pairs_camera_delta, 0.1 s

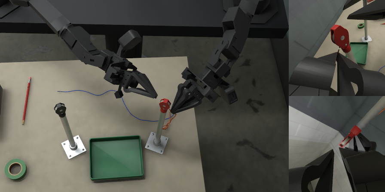R 20 -7 972, 80 49 -35, 40 0 92, 12. L 80 36 1008, -65 75 13, -28 -40 87, 2. Camera 1178, 4 -45 -89

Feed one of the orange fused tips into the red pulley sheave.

R: position x=+0 y=+0 z=+0 | L: position x=+0 y=+1 z=+2 rotation rx=-0.2 ry=+0.1 rz=+0.1 grip=-1
